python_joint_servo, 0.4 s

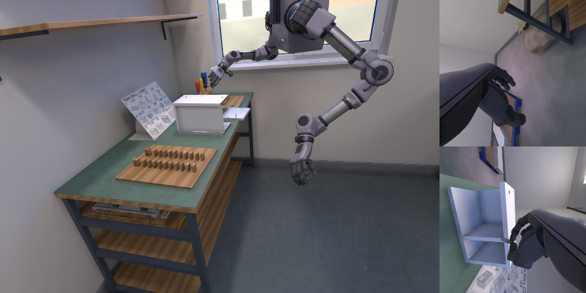R joints -17 52 126 81 -39 -92, 454 -289 1029, 75 11 -65, -3 99 14, 0, tips 15 40 108, 22 57 110, 5 45 63, -12 42 56, -28 40 51. L joints -52 24 105 -39 -55 60, 108 501 816, -31 47 -83, -88 -48 6, 65, tips 15 -6 124, 24 -87 125, 5 -87 125, -14 -86 122, -36 -87 109. Torso joints 559. Base. Camera 439 1276 1417, 0 -88 -47, -99 6 -11
right.servo_j([-0.291, 0.907, 2.202, 1.417, -0.678, -1.600])
right.gripper.move(0.000)
right.move_thumb(0.015, 0.040, 0.108)
right.move_index(0.022, 0.057, 0.110)
right.move_middle(0.005, 0.045, 0.063)
right.move_ring(-0.012, 0.042, 0.056)
right.move_little(-0.028, 0.040, 0.051)
left.servo_j([-0.909, 0.422, 1.830, -0.684, -0.953, 1.051])
left.gripper.move(0.065)
left.move_thumb(0.015, -0.006, 0.124)
left.move_index(0.024, -0.087, 0.125)
left.move_middle(0.005, -0.087, 0.125)
left.move_ring(-0.014, -0.086, 0.122)
left.move_little(-0.036, -0.087, 0.109)
torso.move(0.559)
base.move(0.000, 0.000, 0.000)

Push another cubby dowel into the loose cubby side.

right.servo_j([-0.175, 0.599, 2.260, 1.263, -0.789, -1.650])
right.move_thumb(0.017, 0.047, 0.104)
right.move_index(0.021, 0.049, 0.106)
right.move_little(-0.027, 0.039, 0.052)
left.servo_j([-0.909, 0.421, 1.829, -0.685, -0.951, 1.052])
left.move_thumb(0.015, -0.007, 0.124)
left.move_ring(-0.014, -0.087, 0.122)
left.move_little(-0.037, -0.087, 0.109)
